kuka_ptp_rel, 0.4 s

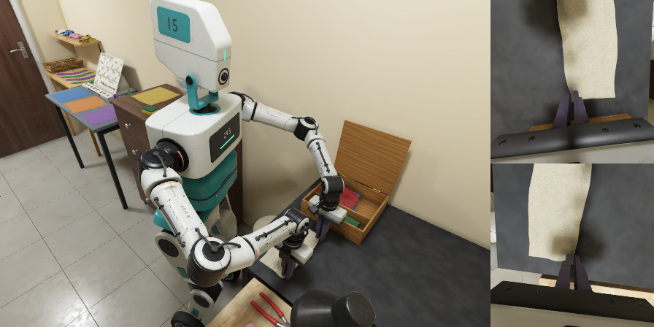R joints 75 33 -96 99 75 -78 -5, 435 -131 24, -1 0 -100, 96 -29 -1, 8. L joints 75 19 -93 77 78 -79 -48, 502 81 23, -1 0 -100, -96 29 1, 8. Torso joints 380. Base. Camera 546 -701 883, -35 74 -58, 90 43 0

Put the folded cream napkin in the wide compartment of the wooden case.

R: PTP_REL {A1 -0.08, A2 -0.16, A3 0.06, A4 -0.76, A5 0.11, A6 0.13, A7 -0.60}
R: GRIP(19.8)
L: PTP_REL {A1 0.01, A2 -0.42, A3 0.10, A4 -0.94, A5 0.12, A6 -0.02, A7 -0.54}
L: GRIP(19.8)
